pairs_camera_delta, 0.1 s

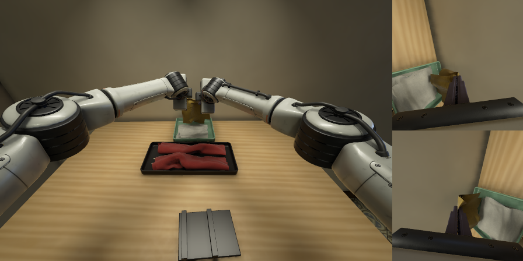R 24 -137 722, -14 -5 99, 1 100 5, 3. L -58 -148 710, 2 -4 100, -1 -100 -4, 2. Base. Head 0 34. Camera 453, 0 -82 -57

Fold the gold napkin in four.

R: position x=+0 y=-16 z=-15 rotation rx=-0.7 ry=+0.0 rz=+0.0 grip=+3 | L: position x=+0 y=-17 z=-13 rotation rx=+0.2 ry=+0.0 rz=+0.0 grip=-1 | base forward=+0 left=+0 turn_left=+0.0 | head pan=+0.1 tilt=+0.1
